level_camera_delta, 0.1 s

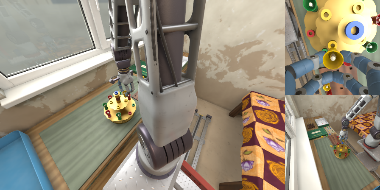R -98 417 443, 0 100 0, -68 0 73, 18, tips 19 -16 145, 18 18 145, -18 4 140, -18 -5 140. Base. Head -53 45. Camera 623, 0 71 71, 100 0 0

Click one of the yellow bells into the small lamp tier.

R498513498500500500485t500537475i500448460m500463470r500537471 B500500500
